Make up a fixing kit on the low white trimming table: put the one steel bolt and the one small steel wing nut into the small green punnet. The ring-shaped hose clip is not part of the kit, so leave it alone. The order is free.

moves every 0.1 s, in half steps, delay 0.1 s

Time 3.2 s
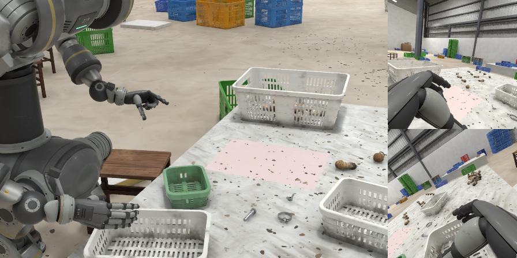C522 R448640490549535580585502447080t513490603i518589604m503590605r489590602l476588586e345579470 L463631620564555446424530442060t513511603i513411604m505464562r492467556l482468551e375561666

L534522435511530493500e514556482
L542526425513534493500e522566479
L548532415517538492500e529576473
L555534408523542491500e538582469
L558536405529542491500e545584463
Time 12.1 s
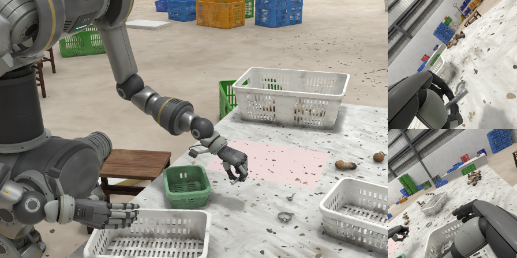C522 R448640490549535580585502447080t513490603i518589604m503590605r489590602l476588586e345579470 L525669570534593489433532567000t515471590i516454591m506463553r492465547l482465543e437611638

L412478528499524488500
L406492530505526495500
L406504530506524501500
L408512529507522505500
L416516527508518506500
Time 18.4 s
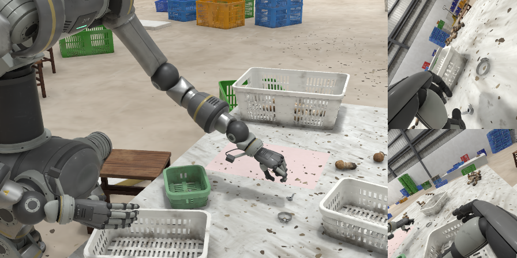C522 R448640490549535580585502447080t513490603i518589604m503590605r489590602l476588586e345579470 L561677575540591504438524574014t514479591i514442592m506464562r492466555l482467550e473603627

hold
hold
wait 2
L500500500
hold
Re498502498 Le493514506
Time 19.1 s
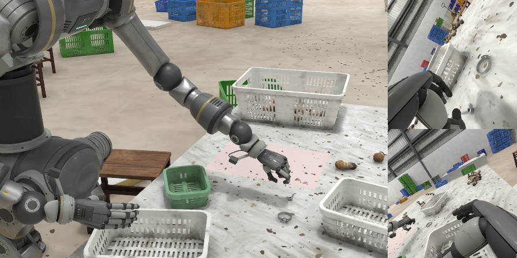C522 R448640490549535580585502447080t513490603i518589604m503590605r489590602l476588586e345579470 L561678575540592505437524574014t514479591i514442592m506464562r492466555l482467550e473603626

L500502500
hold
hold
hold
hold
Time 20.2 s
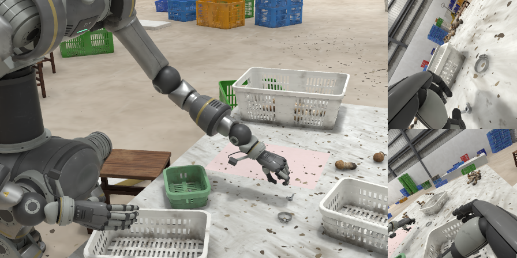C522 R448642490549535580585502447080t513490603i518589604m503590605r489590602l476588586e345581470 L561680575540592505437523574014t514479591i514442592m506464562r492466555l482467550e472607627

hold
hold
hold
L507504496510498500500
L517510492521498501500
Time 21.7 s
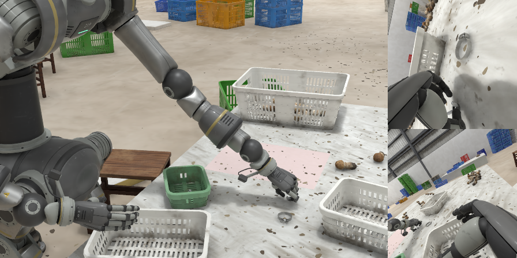C522 R448641490549535580585502447080t513490603i518589604m503590605r489590602l476588586e345580470 L568691573537587532435500576014t514479591i514442592m506464562r492466555l482467550e483600599

hold
hold
Lt500496500i501504500
Lt500495500i501505500
Li501505500
Li500505500
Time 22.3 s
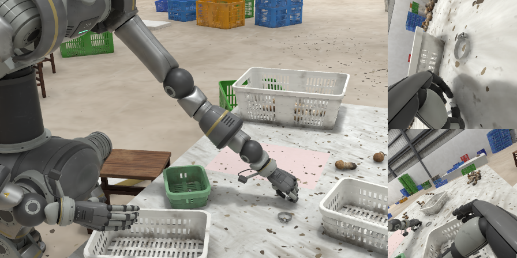C522 R448641490549535580585502447080t513490603i518589604m503590605r489590602l476588586e345580470 L567691573537587532435500576007t515475591i515446592m506464562r492466555l482467550e483601599

Li500505500
Lt500498500i500505500
Lt500498500i501505500
Lt500497500i501505500
Lt500496500i501505500
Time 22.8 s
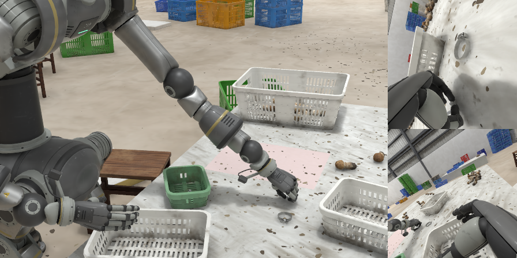C522 R448641490549535580585502447080t513490603i518589604m503590605r489590602l476588586e345580470 L567691573537587532435500576001t515472591i516454592m506464562r492466555l482467550e483601599

Lt500496499i500504499
Lt500496499
Lt500500499
Lt501498499i501504498m500500499r500500499l500500499
Lt501496498i501506497m500500497r500500497l500500498
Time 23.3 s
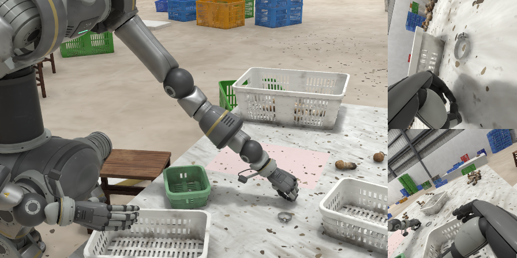C522 R448641490549535580585502447080t513490603i518589604m503590605r489590602l476588586e345580470 L567691573537587532435500576000t515470590i516457592m506464561r492466555l482467549e483601599

Li501505497
Lt500494498i501505497m500500497l501500498
Lm500500497r500500498l501500498
Lr500500498
Lm500500497r499500498l500500498
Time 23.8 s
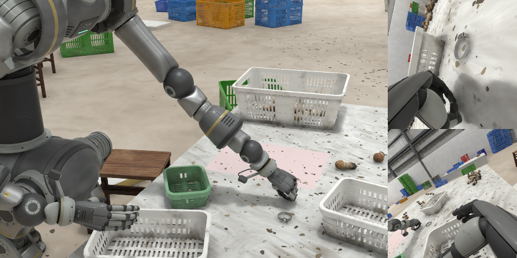C522 R448641490549535580585502447080t513490603i518589604m503590605r489590602l476588586e345580470 L567691573537587532435500576000t514469590i516458592m506464557r492466551l483467546e483601599

hold
Lm500500497r500500498l500500498
Le506496509
hold
Lm500499499r500499498l500499499
Le510494506
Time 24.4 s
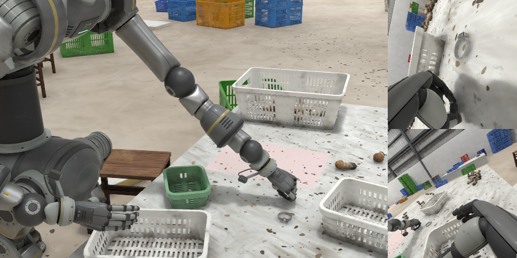C522 R448641490549535580585502447080t513490603i518589604m503590605r489590602l476588586e345580470 L567691573537587532435500576000t514469590i516458592m506463553r492466548l482467544e484600600

hold
hold
R500500500 Le509494504
L500500500r499499499l500499499
L503498503
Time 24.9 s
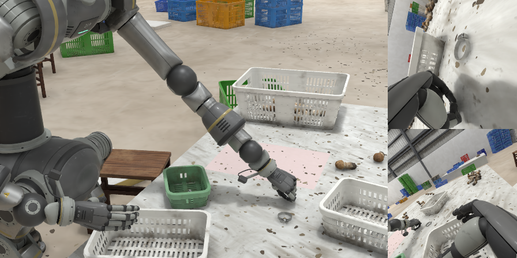C522 R448641490549535580585502447080t513490603i518589604m503590605r489590602l476588586e345580470 L568691574537587532435500576000t514469590i516458592m506463553r492465547l482466543e486598602

L500492498e509494523
L500484500
L498482502
L500478500
L500470500
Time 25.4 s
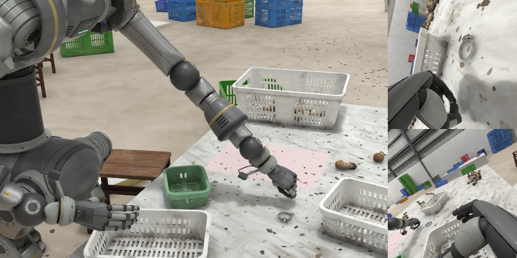C522 R448641490549535580585502447080t513490603i518589604m503590605r489590602l476588586e345580470 L568687573537587532435500576000t514469590i516458592m506463553r491465547l482465543e488597611

L496464501496502499500
L487460505483504498500
L476458512472504496500
L467456516466504495500
L455456517464504496500
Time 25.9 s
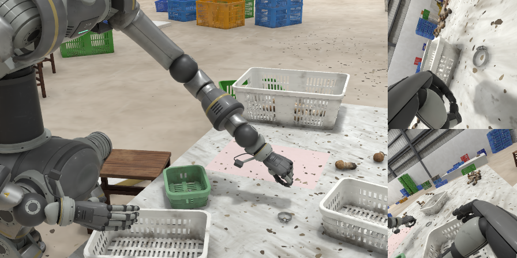C522 R448641490549535580585502447080t513490603i518589604m503590605r489590602l476588586e345580470 L563677575540590515437515576000t514469590i516458592m506463553r491465547l482465543e484596631

L439458522466504495500
L426460527470502495500
L416468529475500498500
L410478529482500500500
L404488530488498501500
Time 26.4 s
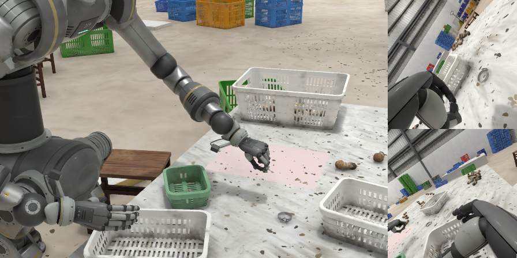C522 R448641490549535580585502447080t513490603i518589604m503590605r489590602l476588586e345580470 L543667581542590492439535571000t514469590i516458592m506463553r491465547l482465543e464600653

L404494530492496502500e417502548
L404498530497496503500
L404502528501496504500
L402506529503494503500
L406508528503494503500
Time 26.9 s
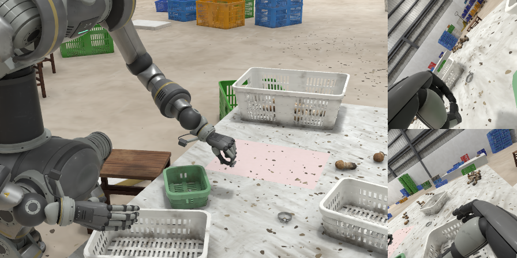C522 R448641490549535580585502447080t513490603i518589604m503590605r489590602l476588586e345580470 L514667589540591492435535567000t514469590i516458592m506463553r491465547l482465543e441599663

L406512528505494503500
L411514524507494503500
L420518520506494501500e422494501
L434518517508496500500e433496495
L448518514508496500500e444500490
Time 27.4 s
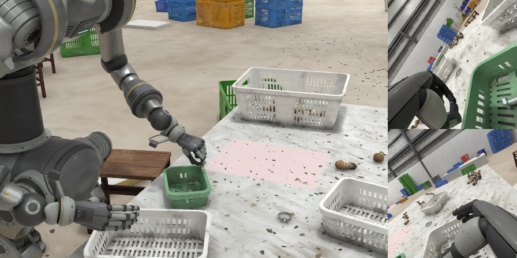C522 R448641490549535580585502447080t513490603i518589604m503590605r489590602l476588586e345580470 L495671595539592499431530566000t514469590i516458592m506463553r491465547l482465543e420598665

L463516510506496501500e459500489
L481510504504498499500e480500492
L494502501e495500497
hold
hold
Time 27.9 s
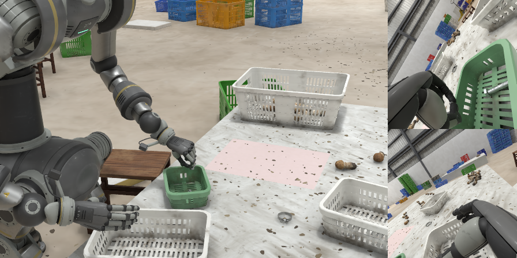C522 R448641490549535580585502447080t513490603i518589604m503590605r489590602l476588586e345580470 L490673597539592502430528566000t514469590i516458592m506463553r491465547l482465543e414598663

hold
Le524494513
Le545488525
L502500500e555486526
Le557486524
Le560484521
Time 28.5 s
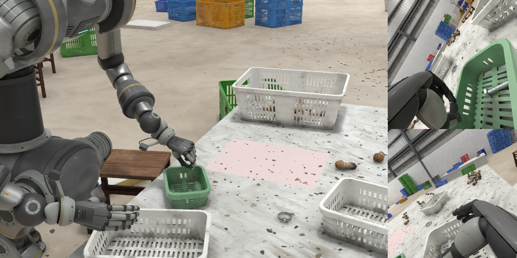C522 R448641490549535580585502447080t513490603i518589604m503590605r489590602l476588586e345580470 L490673596539592502430528566000t514469590i516458592m506463553r491465547l482465543e425595669

Le562484519
Le561484515
Le560484511
Le559484507
Le554486504
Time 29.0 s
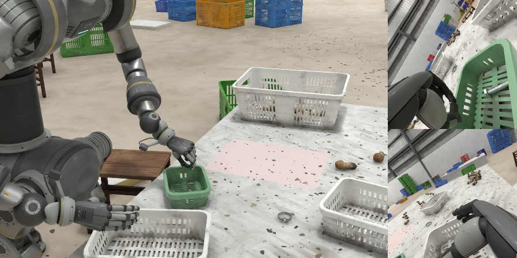C522 R448641490549535580585502447080t513490603i518589604m503590605r489590602l476588586e345580470 L490673597539592502430528566000t514469590i516458592m506463553r491465547l482465543e441591672

L500506498508498498500e536498494
L499512496518494496500e511516483
L497520497525492494500e494530473
L497528497529490493500e488538466
L501536496523492493500
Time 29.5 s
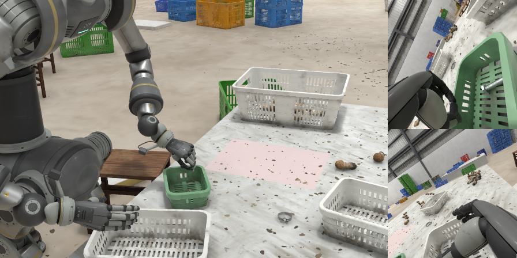C522 R448641490549535580585502447080t513490603i518589604m503590605r489590602l476588586e345580470 L490676597543588520428520566000t514469590i516458592m506463553r491465547l482465543e444595667

L499546496514496497500
L500548500506498499500e498526472
L500544500e505518476
L500534500e508512482
L500524498e509508486
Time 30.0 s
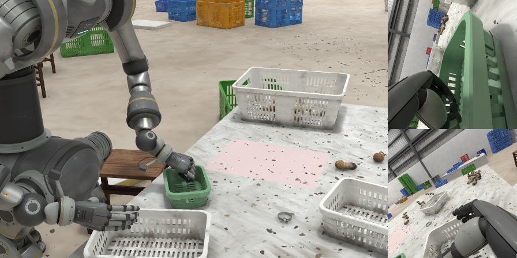C522 R448641490549535580585502447080t513490603i518589604m503590605r489590602l476588586e345580470 L490688596544586526426518565000t514469590i516458592m506463553r491465547l482465543e443602660

L500514500e506504492
hold
hold
Lt501495497i501504497r500499500
Lt501498499i501502499
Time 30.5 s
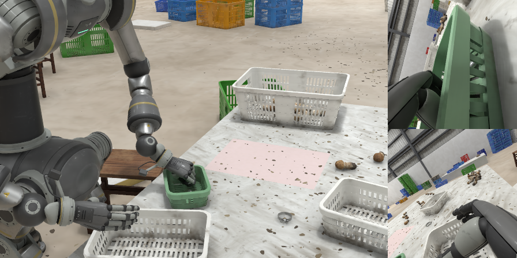C522 R448641490549535580585502447080t513490603i518589604m503590605r489590602l476588586e345580470 L490689596544586526426518565000t514469590i516458592m506463553r491465547l482465543e444602659

Lt500501500i499500500r500501500
Li500499500r500501500
Lt500501500
Lt500501500i500499500
Lt500502500i500498500
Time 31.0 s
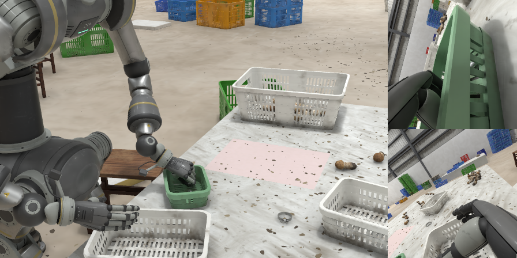C522 R448641490549535580585502447080t513490603i518589604m503590605r489590602l476588586e345580470 L490689596544586526426518565000t514471591i516456592m506463553r491465547l482465543e444602659

Lt500506500i499494500m500500501r500500501l500500501
Lt500508500i499489499m500501505r500501503l500501503
Lt499510501i498488500m500502506r500501506
Lt500506501m500501506l501501504
Lt500502500i499496500m499500505l500500503
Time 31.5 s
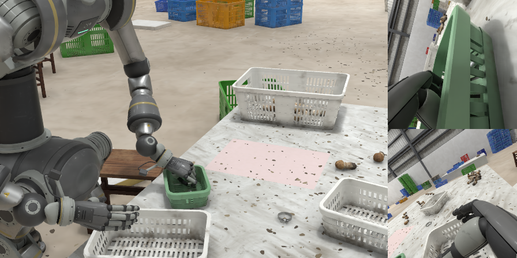C522 R448641490549535580585502447080t513490603i518589604m503590605r489590602l476588586e345580470 L490689596544586526426518565013t514480591i515444592m506464558r492466551l482466545e444602659

Lt500499499r500500502
Lt500498499r500500502l500500501
Lm500499501l500500501
L500490500r500500502
L500476500r500500501l500500501
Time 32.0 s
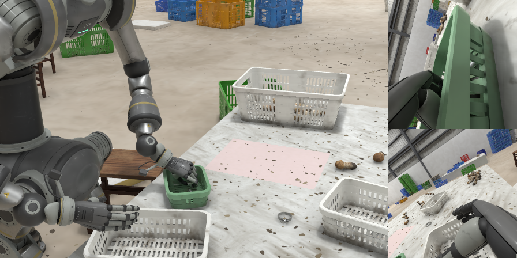C522 R448641490549535580585502447080t513490603i518589604m503590605r489590602l476588586e345580470 L490689596544586526426518565014t514479590i514442592m505463562r492466555l481466548e444602659

L500458502497500503500
L500442502491502504500
L500432502483504508500
L503430503476504512500l501501501e526444550
L498434509472502513500e524440550
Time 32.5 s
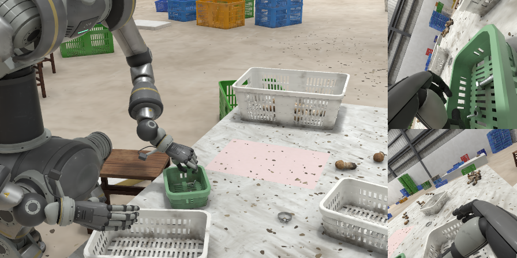C522 R448641490549535580585502447080t513490603i518589604m503590605r489590602l476588586e345580470 L490674597539591515427521565014t514479590i514442592m505463562r492466555l482467549e448592669

L489438517472498511500e515438550
L477440532475492508500
L466440549482484502500
L457448555487480499500
L459458553493478497500
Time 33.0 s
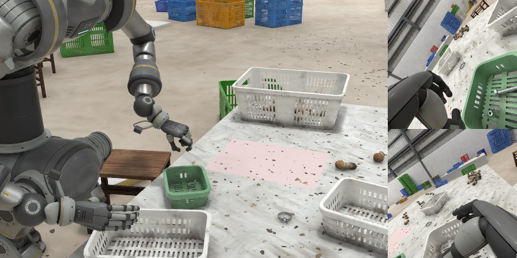C522 R448641490549535580585502447080t513490603i518589604m503590605r489590602l476588586e345580470 L483658606534594500420529552014t514479590i514442592m505463562r492466555l482467550e448575682

L465470543497480497500
L473478535501484496500
L483488522502490498500
hold
hold
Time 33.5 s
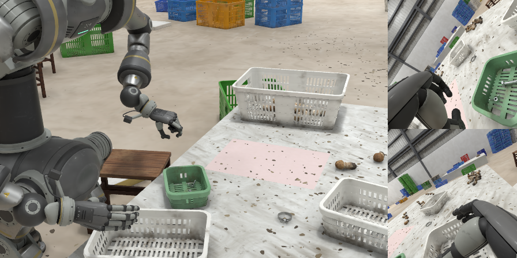C522 R448641490549535580585502447080t513490603i518589604m503590605r489590602l476588586e345580470 L476653613536593503415531542014t514479590i514442592m505463562r492466555l482467550e446570685

L500500500
hold
hold
hold
hold
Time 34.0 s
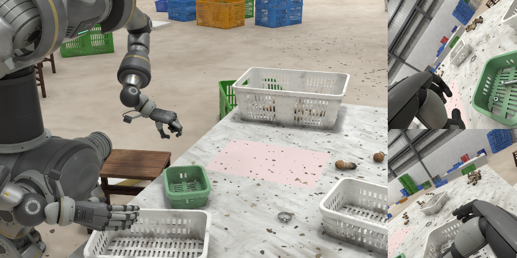C522 R448641490549535580585502447080t513490603i518589604m503590605r489590602l476588586e345580470 L476653613536593503415531542014t514479590i514442592m505463562r492466555l482467550e446570685

hold
hold
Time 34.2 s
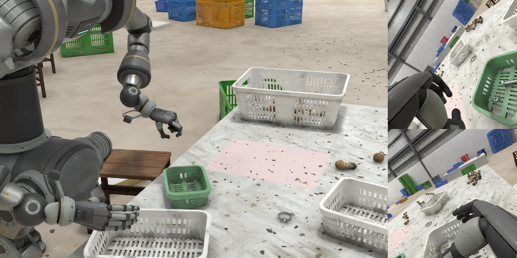C522 R448641490549535580585502447080t513490603i518589604m503590605r489590602l476588586e345580470 L476653613536593503415531542014t514479590i514442592m505463562r492466555l482467550e446570685

hold
hold
hold
hold
hold
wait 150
done
